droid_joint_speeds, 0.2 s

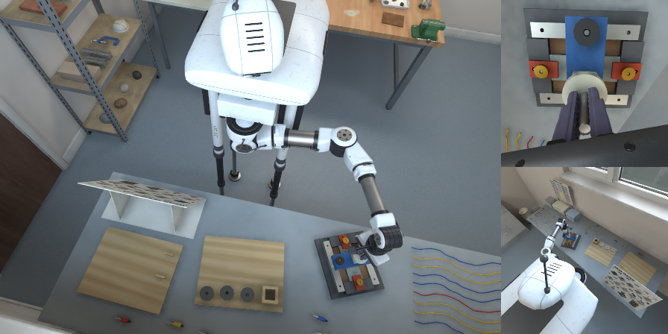R joints -100 99 91 79 81 91 73, 541 514 172, 0 -1 -100, -79 -61 0, 12. Torso joints 670. Base. Camera 888 141 1284, -48 -8 -87, -22 98 3

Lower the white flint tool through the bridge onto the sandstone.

[0.00, -0.04, 0.04, 0.00, 0.03, -0.04, 0.00, 1.00, 0.000, 0.000, 0.000, 0.00]
